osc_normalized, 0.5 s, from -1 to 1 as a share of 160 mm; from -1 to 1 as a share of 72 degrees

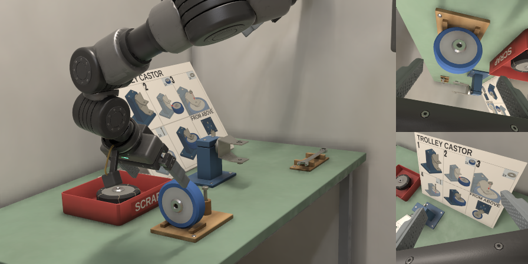R 604 -262 369, 66 39 -63, 54 -84 5, 110. L 524 368 134, -7 -70 -71, 99 -12 2, 110. Base. Camera -53 1321 472, 44 -87 -22, -89 -45 -4

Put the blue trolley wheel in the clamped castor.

[0.000, 0.000, 0.000, 0.000, 0.000, 0.000, -1.00, -0.013, -0.040, -0.118, -0.003, 0.003, 0.000, -1.00, 0.000, 0.000, 0.000]
